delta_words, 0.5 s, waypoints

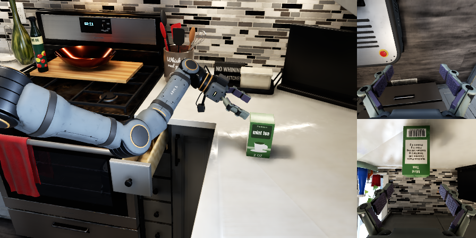R 224 453 901, 86 47 -21, 24 -1 97, 106. L -816 1078 690, -5 99 11, -97 -8 23, 106. Camera 1527, 0 48 88, 100 0 0

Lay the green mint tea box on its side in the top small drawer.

R left 9 down 5 away 6 tipnear 1 cw 2 tipright 2 L right 0 tipaway 0
